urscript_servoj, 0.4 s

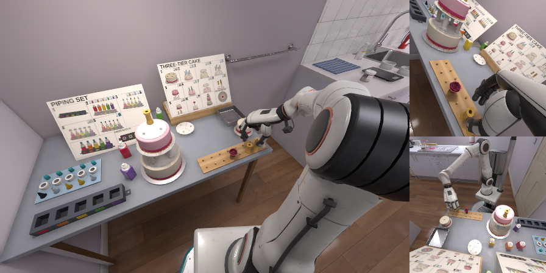R joints 29 7 112 22 73 -122, 529 -103 903, 0 1 -100, 62 78 1, 44, tips 21 34 177, 34 99 178, 8 99 178, -14 57 94, -31 56 84. Torso joints 392. Base. Camera 22 152 1460, 70 -3 -72, -5 -100 0
servoj([0.5046, 0.1207, 1.9554, 0.3914, 1.2718, -2.1282])
rq_move(173)
set_thumb([0.021, 0.034, 0.177])
set_index([0.034, 0.099, 0.178])
set_middle([0.008, 0.099, 0.178])
set_ring([-0.014, 0.057, 0.094])
set_little([-0.031, 0.056, 0.084])
set_torso([0.392])
set_base([0.000, 0.000, 0.0000])

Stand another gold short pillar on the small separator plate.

servoj([0.5017, 0.1287, 1.9629, 0.4029, 1.2557, -2.1327])
rq_move(180)
set_thumb([0.021, 0.038, 0.177])
set_index([0.034, 0.095, 0.178])
set_middle([0.009, 0.095, 0.178])
set_ring([-0.015, 0.057, 0.094])
set_little([-0.030, 0.056, 0.084])
